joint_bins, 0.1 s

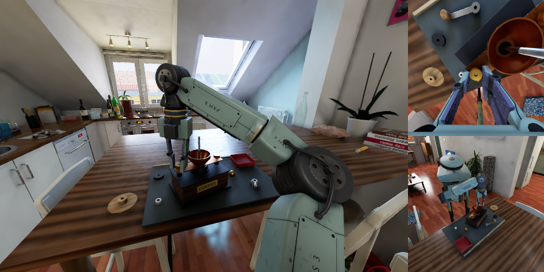R joints 29 120 -58 90 -56 116 77, 598 186 130, 0 2 -100, 3 -100 -2, 24. Torso joints 600. Base. Head 13 19. Camera 247 21 352, 92 21 -32, 22 -97 0

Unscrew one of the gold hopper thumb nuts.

129 128 127 129 128 127 87 40 129 128 128 128 128 128
